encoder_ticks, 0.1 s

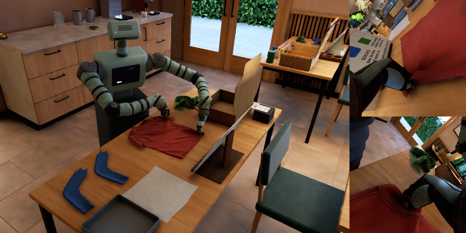R joints 76 8 -77 91 93 -64 -5, 296 191 14, 0 0 -100, -43 90 0, 0, tips 12 27 105, 18 40 105, 3 41 106. L joints 42 63 -36 92 93 -59 -1, 559 286 14, 0 0 -100, -73 68 0, 0, tips 12 -30 105, 18 -43 106, 3 -43 105. Torso joints 172. Base. Camera 1716 -600 968, -74 45 -50, 51 86 2
2917,2134,1174,3082,3101,1319,1991,0,12,27,105,18,40,105,3,41,106,2530,2760,1644,3095,3110,1378,2031,0,12,-30,105,18,-43,106,3,-43,105,172,0,0,2048

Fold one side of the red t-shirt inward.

2914,2148,1186,3101,3109,1325,1985,0,17,64,86,14,16,90,5,27,97,2548,2766,1632,3105,3104,1352,2063,0,18,-69,84,15,-18,92,5,-30,98,172,0,0,2048
